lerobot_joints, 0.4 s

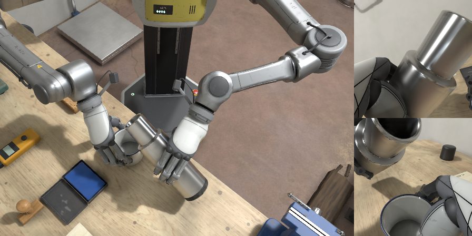R joints 73 76 -73 108 -104 38 -112, 624 -179 54, 1 50 -87, 100 -2 0, 75, tips 11 5 134, 25 97 135, 6 96 135, -11 92 131. L joints 83 41 -81 106 32 -46 87, 710 -79 109, 22 -36 -91, -86 37 -35, 51, tips 13 -16 133, 25 -81 134, 7 -86 135, -11 -92 131. Torso joints 651. Camera 1010 -123 806, -53 11 -84, 9 99 7
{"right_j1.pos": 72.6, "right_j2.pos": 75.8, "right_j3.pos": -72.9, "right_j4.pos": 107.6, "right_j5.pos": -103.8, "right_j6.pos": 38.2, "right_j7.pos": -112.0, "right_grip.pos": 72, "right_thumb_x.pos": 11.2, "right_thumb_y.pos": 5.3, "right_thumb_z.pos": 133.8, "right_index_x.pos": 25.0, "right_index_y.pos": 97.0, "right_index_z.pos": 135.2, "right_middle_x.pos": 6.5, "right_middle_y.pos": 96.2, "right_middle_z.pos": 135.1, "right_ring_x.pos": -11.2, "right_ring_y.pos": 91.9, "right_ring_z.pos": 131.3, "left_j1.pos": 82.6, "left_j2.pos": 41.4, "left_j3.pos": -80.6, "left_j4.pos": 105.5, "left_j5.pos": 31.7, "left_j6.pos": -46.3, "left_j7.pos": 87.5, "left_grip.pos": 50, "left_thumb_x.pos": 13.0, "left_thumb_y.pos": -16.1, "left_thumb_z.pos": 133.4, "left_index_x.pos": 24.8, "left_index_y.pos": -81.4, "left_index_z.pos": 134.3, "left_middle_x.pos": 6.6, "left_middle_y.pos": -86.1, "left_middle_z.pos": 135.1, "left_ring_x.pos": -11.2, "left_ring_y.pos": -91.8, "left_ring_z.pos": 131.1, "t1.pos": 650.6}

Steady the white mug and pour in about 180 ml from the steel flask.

{"right_j1.pos": 72.6, "right_j2.pos": 75.8, "right_j3.pos": -72.8, "right_j4.pos": 107.7, "right_j5.pos": -103.9, "right_j6.pos": 38.1, "right_j7.pos": -111.9, "right_grip.pos": 58, "right_thumb_x.pos": 10.2, "right_thumb_y.pos": 16.9, "right_thumb_z.pos": 133.8, "right_index_x.pos": 24.3, "right_index_y.pos": 89.4, "right_index_z.pos": 135.4, "right_middle_x.pos": 6.5, "right_middle_y.pos": 92.1, "right_middle_z.pos": 135.0, "right_ring_x.pos": -11.2, "right_ring_y.pos": 91.7, "right_ring_z.pos": 131.3, "left_j1.pos": 83.2, "left_j2.pos": 41.2, "left_j3.pos": -81.9, "left_j4.pos": 105.8, "left_j5.pos": 29.6, "left_j6.pos": -48.3, "left_j7.pos": 86.1, "left_grip.pos": 35, "left_thumb_x.pos": 13.0, "left_thumb_y.pos": -61.1, "left_thumb_z.pos": 119.4, "left_index_x.pos": 22.6, "left_index_y.pos": -57.0, "left_index_z.pos": 129.2, "left_middle_x.pos": 6.6, "left_middle_y.pos": -72.5, "left_middle_z.pos": 131.7, "left_ring_x.pos": -11.1, "left_ring_y.pos": -84.3, "left_ring_z.pos": 130.7, "t1.pos": 650.8}
